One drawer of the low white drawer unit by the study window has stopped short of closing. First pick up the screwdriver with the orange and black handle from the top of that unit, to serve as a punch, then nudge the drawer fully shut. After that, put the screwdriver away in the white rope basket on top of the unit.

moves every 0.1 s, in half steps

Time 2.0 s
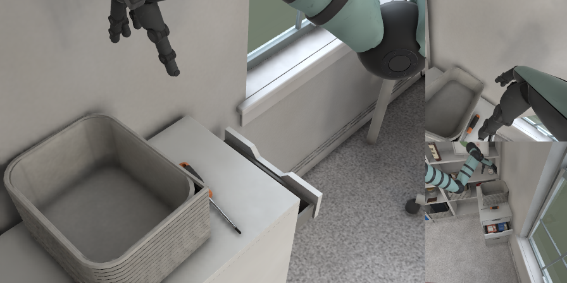C547 R473604391500600500432500573096t515488623i526605624m505606625r484606622l460602603e554595381

hold
R502502501500496500500t500503501i500497501m500496500r500496500l501497501
R507502504501492503500t500507501i499493501m500493500r501493500l501495503
R514506512500484507500t500510501i499490501m500490500r501490500l502493504
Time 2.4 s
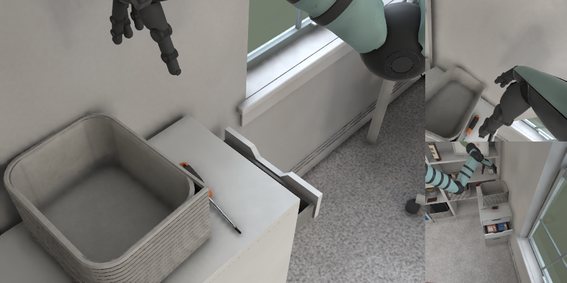C547 R473604392498600500428499570093t515493624i525600626m505601625r484601622l461598605e556596381

R518510517500474510500t500511500i499489500m500489500r501490500l501494503
R523514520501468513500t500511500i499490500m500489500r501489500l501494503
R524514519503468514500t500510500i499490500m500489500r501490500l501495502
R525516520503468514500t500514500i500494500m500496500r501494500l501494502
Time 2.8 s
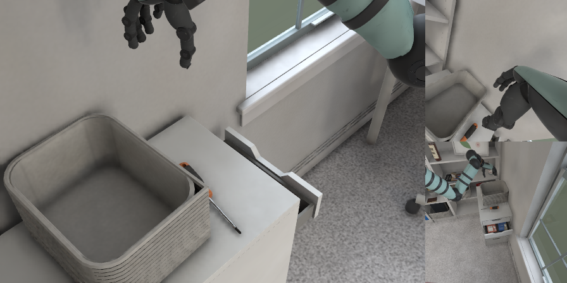C547 R478607396489599500414491551067t515506624i524587626m505588625r486588622l463591608e567602384

R524518521503466514500t500502500i500501500r500499500l500499500
R524520521504468515500t500501500i500500499m500498500r500498500l500498501
R522520517505470513500t500497500i500499500l501498500e557520502
R519522518505470513500
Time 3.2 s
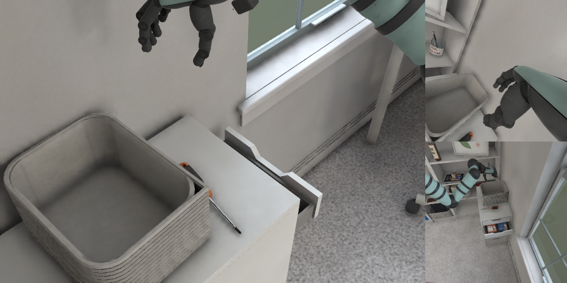C547 R482612400479598500406480528063t515509624i524586625m505586625r486586622l464587609e580607386

R520528516507468514500
R521530519510468514500
R520534516512470515500
R519538518512470515500
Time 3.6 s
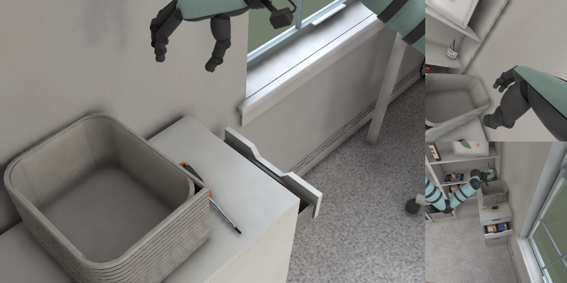C547 R486618404468595501405468503062t515508624i524585626m505585625r486585622l464586609e591611384

R518542517513468513500
R518542517514468512500
R519544515515470510500
R518548517515470510500
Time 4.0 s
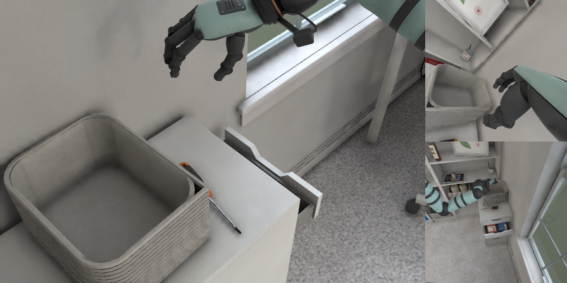C547 R490628408460591503411461477062t515508624i524585626m505585625r486585622l464586609e596612384

R516548516515468510500
R516548516516468508500
R516548516515470506500
R515540513513474506500
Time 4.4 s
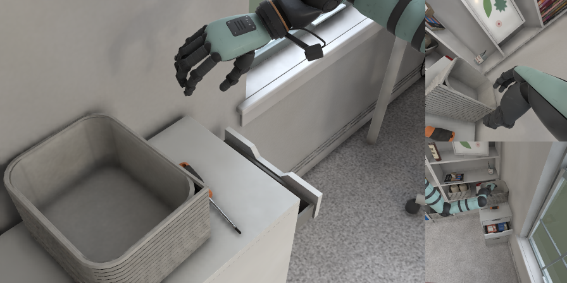C547 R493638411453588503422460452062t515508624i524585626m505585625r486585622l464586609e596611387

R510526510509482504500
R507516504506490502500
hold
R502502501500498500500
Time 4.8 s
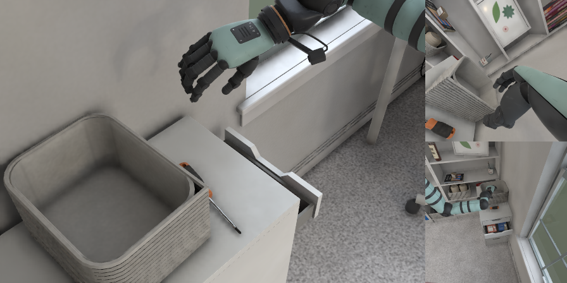C547 R494641412451587503426461445062t515508624i524585626m505585625r486585622l464586609e595611389

hold
hold
R498502499
R498510499e500512500
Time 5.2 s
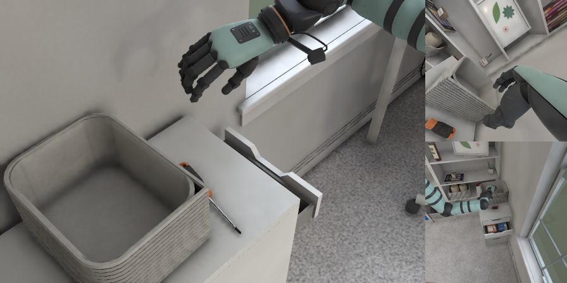C547 R494642412451587503426461445062t515508624i524585626m505585625r486585622l464586609e595611390

R500522500e500524500
R500534500e501536498
R500544500e501540498
R500552500e502542497
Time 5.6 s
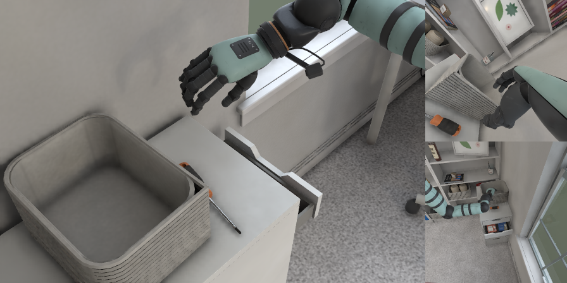C547 R494650412451587503426461445062t515508624i524585626m505585625r486585622l464586609e595618390

R500550500e501540498
R500540500e501540498
R500536500e500540500
R500538500e500540500
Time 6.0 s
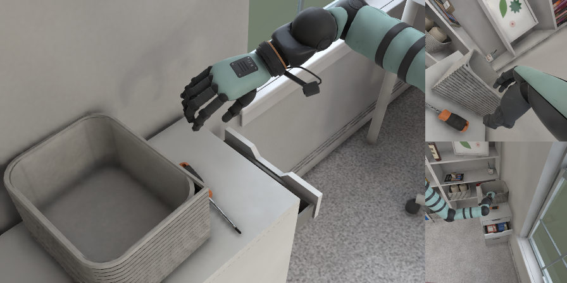C547 R494660412451587503426461445062t515508624i524585626m505585625r486585622l464586609e595626389

R500540500e501540498
R500540500e501540498
R500540500e500540500
R500538500e500540500
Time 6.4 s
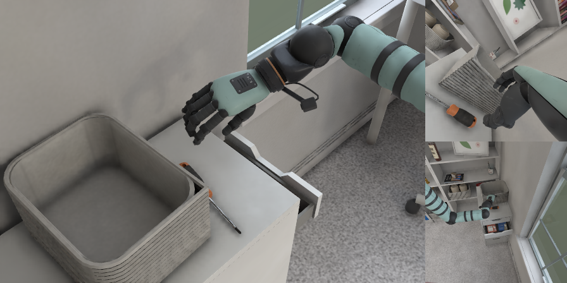C547 R494669412451587503426461445062t515508624i524585626m505585625r486585622l464586609e595635389

R500540500e500540500
R500538500e500540500
R500538500e500540500
R500538500e500540500
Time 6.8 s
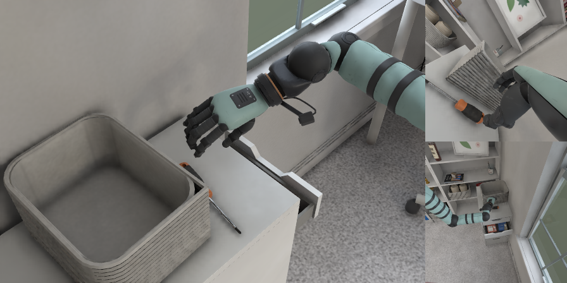C547 R494677412451587503426461445062t515508624i524585626m505585625r486585622l464586609e595644389

R500532500e500540500
R500518500e499530502
hold
hold
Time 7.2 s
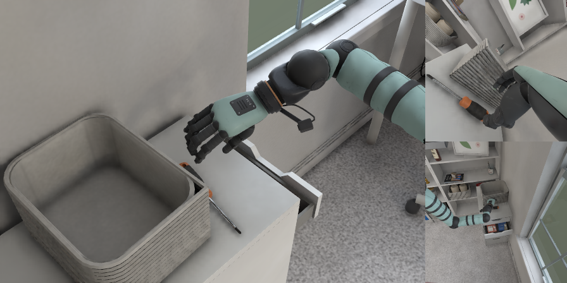C547 R494680412451587503426461445062t515508624i524585626m505585625r486585622l464586609e595650390

R500502500
hold
hold
R494512501t500502500i500498500m500498500r500498500l501497500
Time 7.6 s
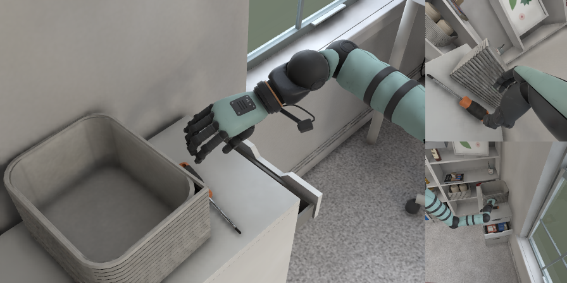C547 R494681412451587503426461445062t515508624i524585626m505585625r486585622l464586609e595650390

R489528502t500505500i500496500m500495500r500495500l501495500
R479548503m500495500l501495500
R473564504500498500500t500505500i500496500m500495500r500496500l501496500
R473566504t500505500m500499500
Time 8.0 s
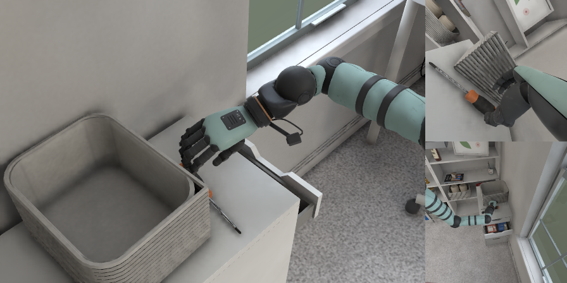C547 R489692413451587502427460445052t515513624i524581626m505580625r486580622l465580609e593649391

R476558503t501517498i499491499m500496499r500495500l501495500
R483542500t500501500i500498500m500497500r500497500l500498500
R490528500t500501500i500496500m500495500r500495500l501495500
R494514501t499499500i500496500m500496500r500495500l501495500
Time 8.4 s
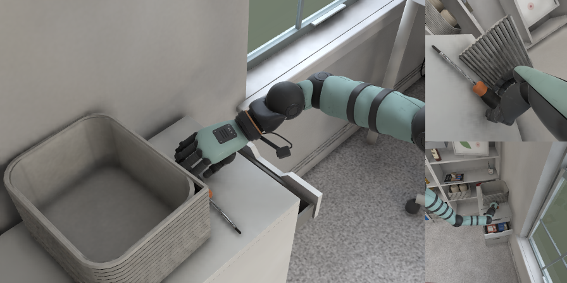C547 R486700413451587502427460444041t515520624i523576626m505576625r487576622l466575609e590648393

Rt500503500m500495500r500495500
Ri500498500m500495500r500495500l501495500
Rt500503501i500501500m500495500r500495500l501495500
Ri500501500m500501500r500495500l501495500
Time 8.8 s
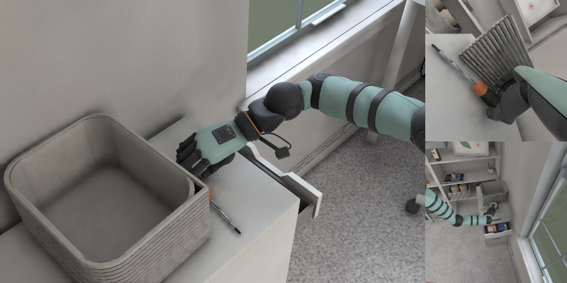C547 R486701413451587502427460444035t515523624i523574625m505572625r487569622l467569609e590648393

Rt500503500m500501500r500495500l501495500
Rt500505500r500495500l501495500
Rt500505500r500495500l501495500
Rr500495500l501495500
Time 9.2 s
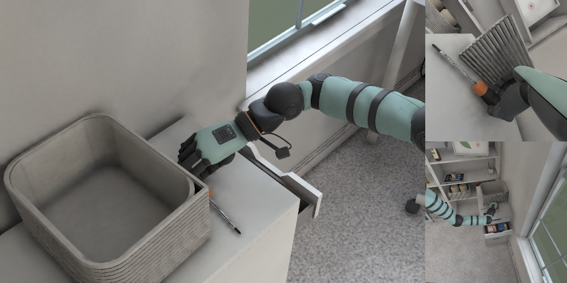C547 R486701413451587502427460444031t515528625i523575625m505573625r488564622l469563609e590648393

Rt500504500r501494500l501495500
Rt500504500r501494500l501495500
Rt500504500r501493499l501495500
Rt501512496i499493499m500496499r499506499l498510500
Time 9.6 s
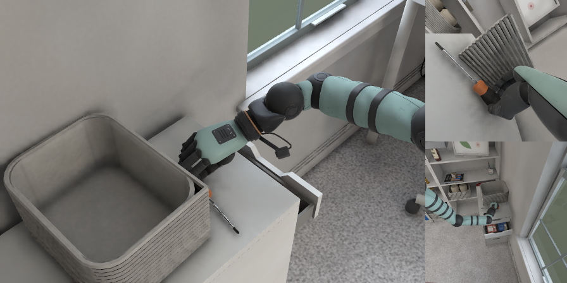C547 R486701413451587502427460444029t515531625i523575625m505573625r488561623l470557610e590648393

Rt503528488i499484496m500491497
Rt505541478i498476493m500487496
Rt505536481
Rt505528487i498480495m500487496l500500499
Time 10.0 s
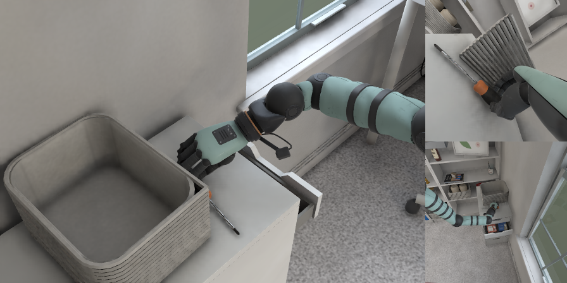C547 R486701413451587502427461445024t513536623i523574625m505574626r487568622l467569609e590648393

R504496505500502500500t506525489i498481495m500487496l500499500
R515488513500504500500
R533476527499510502500
R551462542496518502500
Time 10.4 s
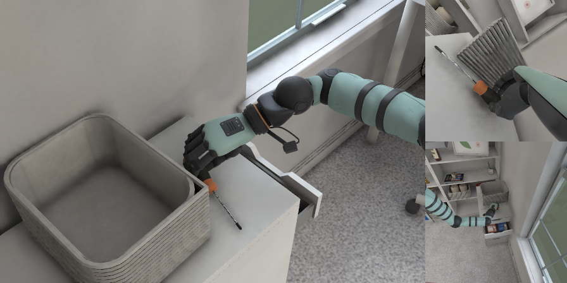C547 R491697417451587505424460449024t514535623i523574625m505573626r487568622l468568609e593649392

R567462550496524502500t505530486i498479495m500487496
R574470558496526502500t506534483i498477493m500485495
R578482560494528501500t507537479i498474492m500484494
R581494562496530499500t507537480
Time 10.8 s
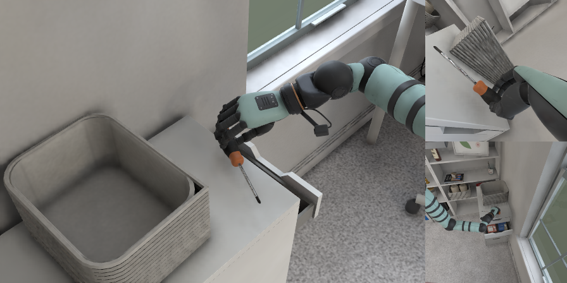C547 R508691431451587512416457468023t514535623i523574625m505573625r487568622l468568609e602652385

R582508561496530499500m500483494r500499500
R581516559494530501500
R579524561496530502500
R579530558497530501500
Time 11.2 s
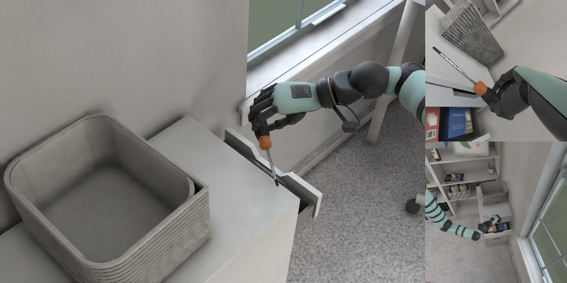C547 R526695444454587519411455489023t514535623i523573625m505573625r487567622l468568609e608653379

R578534556496530499500
R577538554496530499500
R577542554497530501500
R575544553499532502500
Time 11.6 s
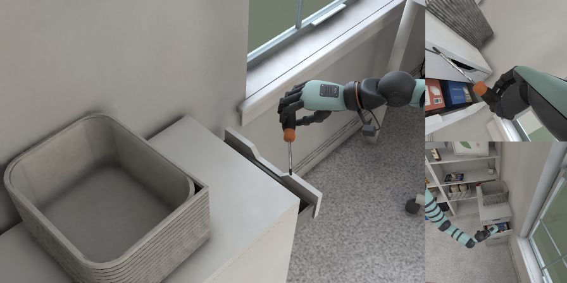C547 R543704456458587527412454511023t514535623i523573625m505573625r487567622l468568609e609653376

R574548551499532502500
R574552548497532501500
R572554547498532499500
R571558546500534500500t509537480i498474492
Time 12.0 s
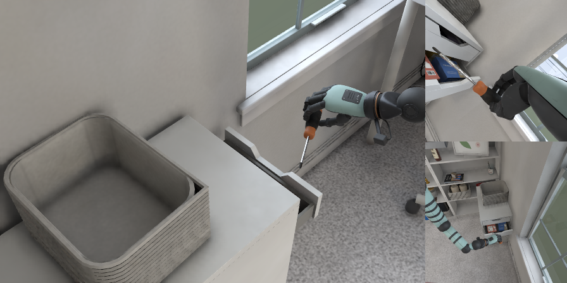C547 R560715467465587535417454532023t513535623i523573625m505573625r487567622l468568609e610653376

R570562540500536500500
R564564534500536500500
R555568525500536500500
R545574516503536499500
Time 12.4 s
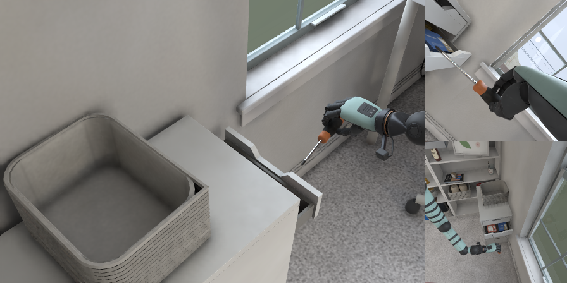C547 R573730474475587543430453553023t515535623i523573625m505573625r487567622l468568609e611653378

R530576501503536499500
R517578485501534498500
R507568478502528497500
R502548479504520498500
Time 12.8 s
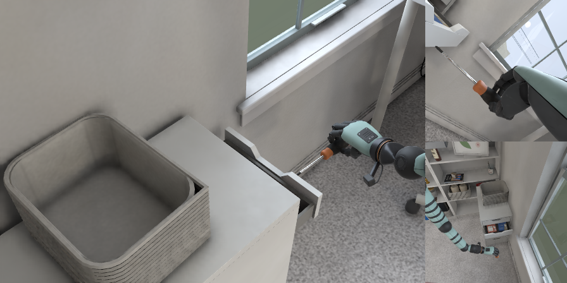C547 R578746472487586549443453567023t515535623i523573625m505573625r487567622l468568609e610653379

R499526487503512499500
R499510494
hold
hold
hold
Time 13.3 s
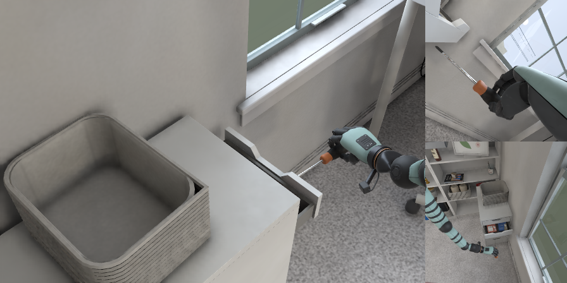C547 R578748471489585551446452569023t515535623i523573625m505573625r487567622l468568609e610652380

hold
R497500501
hold
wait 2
R496500495499498502500
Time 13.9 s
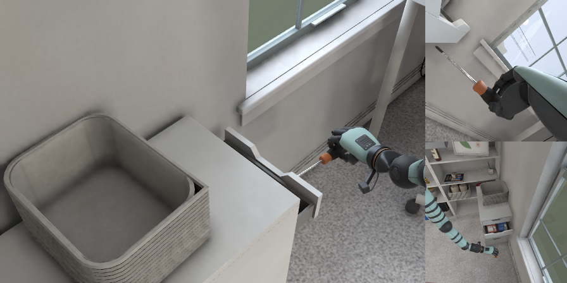C547 R577748471489586551446452569023t515535623i523573625m505573625r487567622l468568609e610652380

R489498488498498503500
R482498480496496502500
R475500473495494504500
R468500469
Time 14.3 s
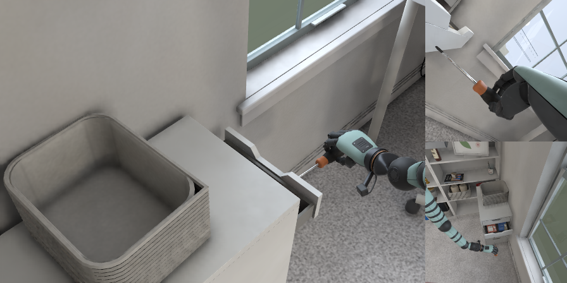C547 R573748467485587548444453568023t515535623i523573625m505573625r487567622l468568609e609653377

R463500463
R450500452
R448502448
R450500452
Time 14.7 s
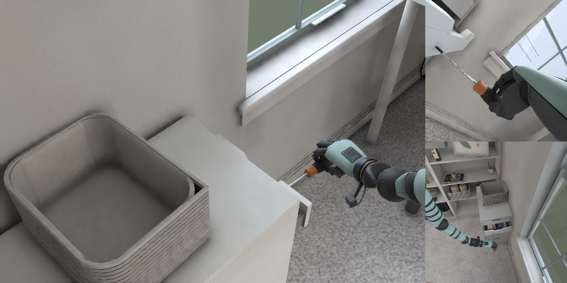C547 R565748458485587548445453569023t515535623i523573625m505572625r487567622l468568609e610653369

R454498457t507537481
R458500459
R459500460
R466500468
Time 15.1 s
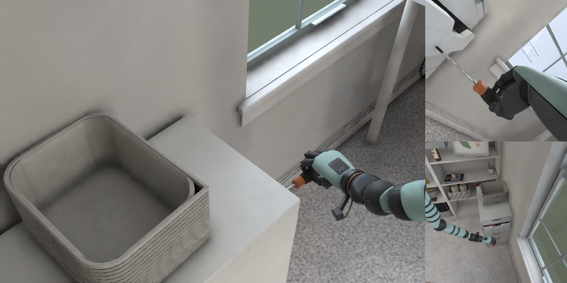C547 R556748450485587548445453569023t515535624i523573625m505572625r487567622l468568609e614653368

R476498479
R486498488
R490500490
R491502492
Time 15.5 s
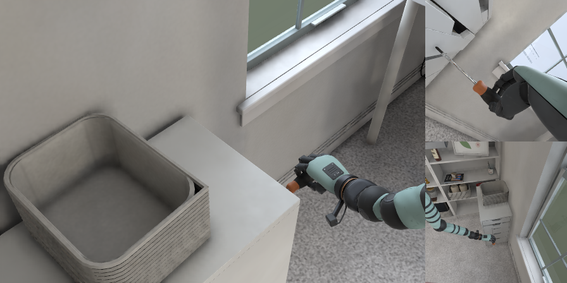C547 R553748447485587548445452568023t515535624i523573625m505572625r487567622l468568609e614653369

R491500492
R493500493
R493500493
R492500494
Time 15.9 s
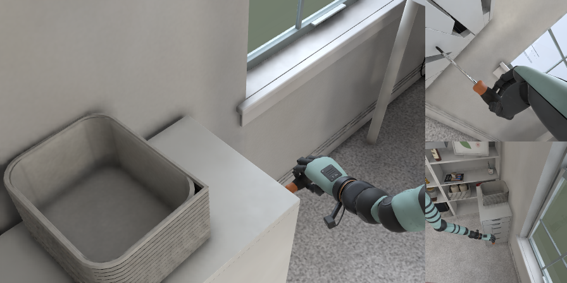C547 R552748445485587548445453569023t515535624i523573625m505572625r487567622l468568609e613653369

hold
R495500497
hold
hold
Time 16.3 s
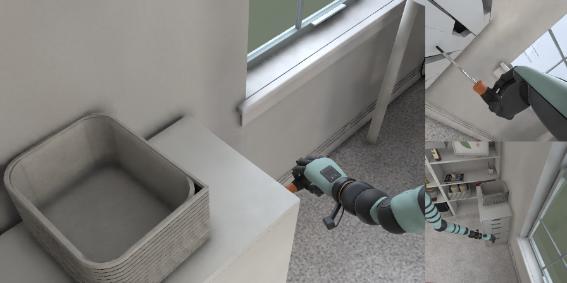C547 R551748445485587548445453569023t515535624i523573625m505572625r487567622l468568609e613653370

R496496499
R498486506
R503472514500496500500
R510454528500494500500
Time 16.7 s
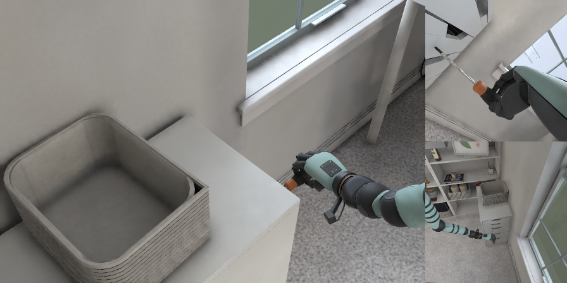C547 R551744447484587547443453568023t515535624i523573625m505572625r487567622l468568609e616653367

R515436539501492498500
R511420544501488498500
R506408541500484500500t508536481i498474491m500483493
R498400535500482500500
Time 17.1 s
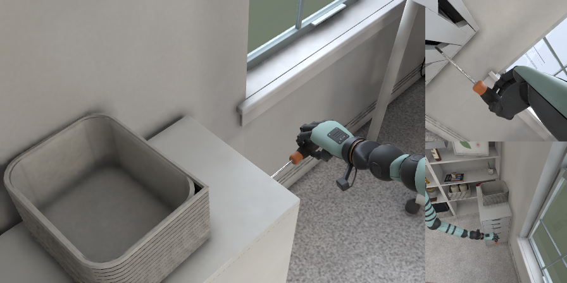C547 R553725456481587546437453562023t516535624i523573625m505572625r487567622l468568609e617651357

R489398527500478500500
R477400516500476500500
R467400506498476499500
R453406495498474499500
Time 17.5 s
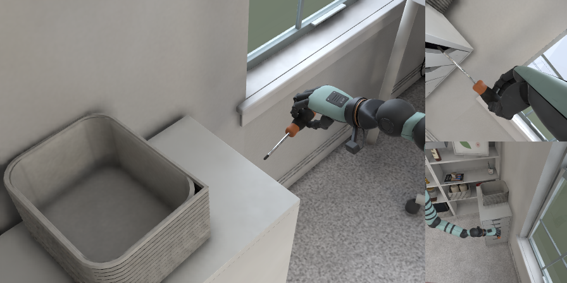C547 R547703459474587541426455549023t516534624i523573625m505572625r487567622l468568609e615651355

R444412486498474499500
R436420476498474499500
R432426468499474497500t505536481m500484494
R428432463501474496500
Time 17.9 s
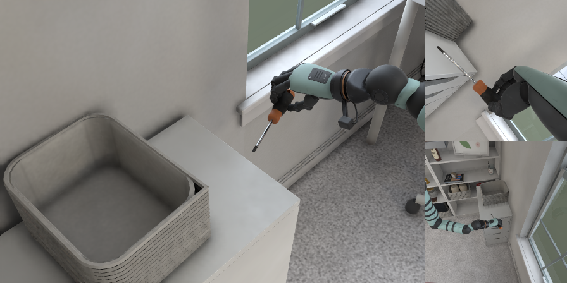C547 R533686453469588535416457534023t516534624i523573625m505572625r487567622l468568609e614652359

R423436460501474496500
R422438459501476496500
R423442457501476496500
R421446453501476496500
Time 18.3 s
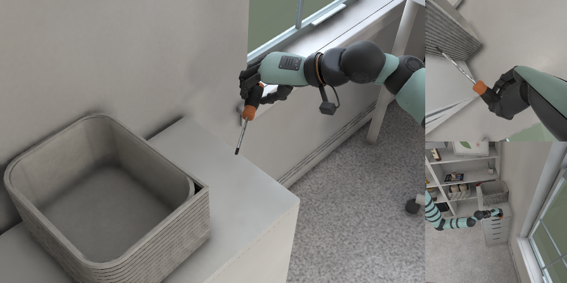C547 R516673443467589530410461517023t516534624i523573625m505572625r487567622l468568609e612653368

R421448453502476494500
R419452452500478493500
R417454451501478491500
R415458447503478492500
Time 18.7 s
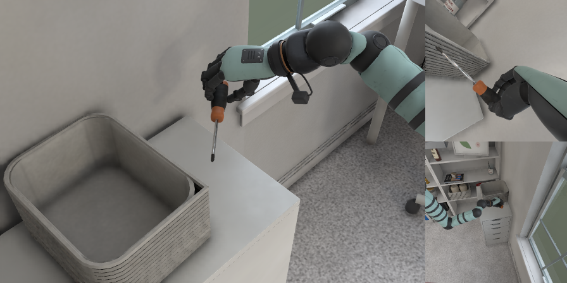C547 R498663432468591527406466501023t516534624i523573625m505572625r487567622l468568609e602652380

R415462447503478492500
R414468444502478489500
R412470445504478491500
R413476443505478489500
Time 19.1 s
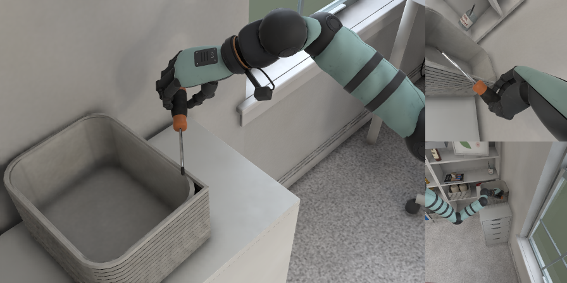C547 R479656420471592524405474484023t516534624i523573625m505572625r487567622l468568609e586648390

R414482442505480489500
R411484442505480489500
R411488439505478486500
R410488441506478487500
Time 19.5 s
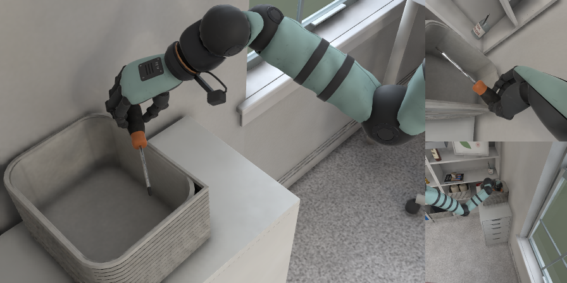C547 R460653407476594524406485468023t516534624i523573625m505572625r487567622l468568609e567640393

R411490439506478487500t505536482
R416492438505478486500
R417490441505478486500
R432492451505482489500
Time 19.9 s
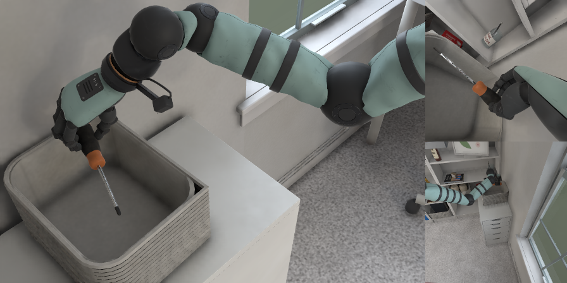C547 R441651394483595525412497453023t514534624i523573625m505572625r487567622l468568609e548627392

R453496466503488495500
R476500481501494498500
hold
R500498500500500500500
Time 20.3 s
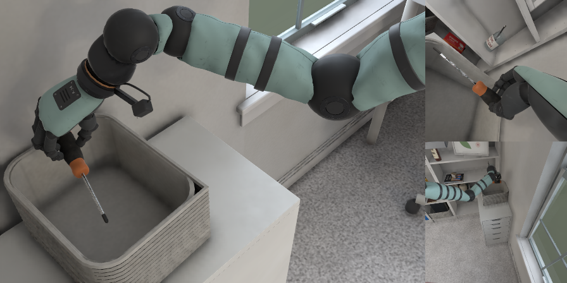C547 R437651390484595525414499449023t514534624i523572625m505572625r487567622l468568609e542622390

hold
hold
hold
R499516502498500499500
